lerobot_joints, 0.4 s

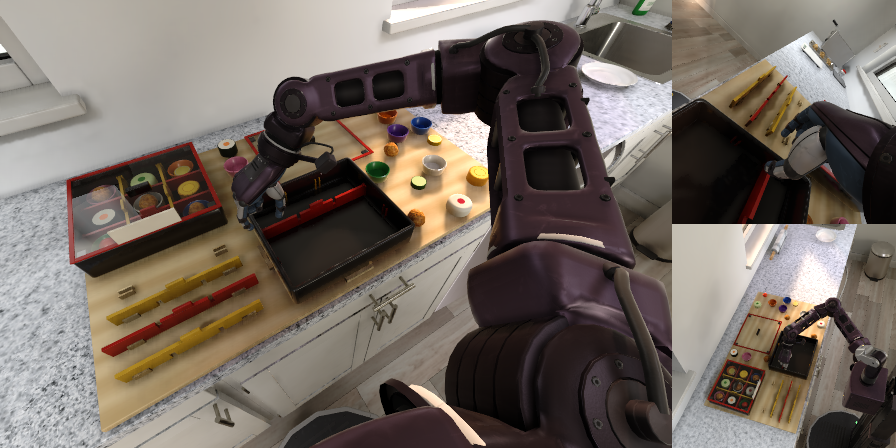R joints 106 49 -116 104 128 -49 -54, 455 -106 1023, 0 0 -100, 1 100 0, 26, tips 13 13 105, 12 66 106, 5 37 62, -9 34 55, -18 32 50. Torso joints 705. Base. Camera 115 -42 1419, 53 -32 -79, -52 -85 0
{"j1.pos": 106.5, "j2.pos": 49.4, "j3.pos": -115.8, "j4.pos": 103.7, "j5.pos": 127.6, "j6.pos": -48.7, "j7.pos": -53.6, "grip.pos": 32, "thumb_x.pos": 12.5, "thumb_y.pos": 12.9, "thumb_z.pos": 104.7, "index_x.pos": 12.5, "index_y.pos": 65.6, "index_z.pos": 105.6, "middle_x.pos": 5.0, "middle_y.pos": 36.9, "middle_z.pos": 61.9, "ring_x.pos": -8.5, "ring_y.pos": 33.9, "ring_z.pos": 55.2, "little_x.pos": -18.0, "little_y.pos": 32.5, "little_z.pos": 49.7, "t1.pos": 704.6, "forward.pos": 0.0, "left.pos": 0.0, "turn_left.pos": 0.0}

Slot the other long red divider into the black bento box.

{"j1.pos": 109.5, "j2.pos": 34.9, "j3.pos": -118.7, "j4.pos": 110.1, "j5.pos": 121.6, "j6.pos": -35.6, "j7.pos": -34.7, "grip.pos": 32, "thumb_x.pos": 12.6, "thumb_y.pos": 12.5, "thumb_z.pos": 104.7, "index_x.pos": 12.5, "index_y.pos": 65.3, "index_z.pos": 105.6, "middle_x.pos": 5.0, "middle_y.pos": 37.0, "middle_z.pos": 61.8, "ring_x.pos": -8.6, "ring_y.pos": 34.1, "ring_z.pos": 55.3, "little_x.pos": -17.7, "little_y.pos": 32.5, "little_z.pos": 49.6, "t1.pos": 704.3, "forward.pos": 0.0, "left.pos": -0.2, "turn_left.pos": 0.0}
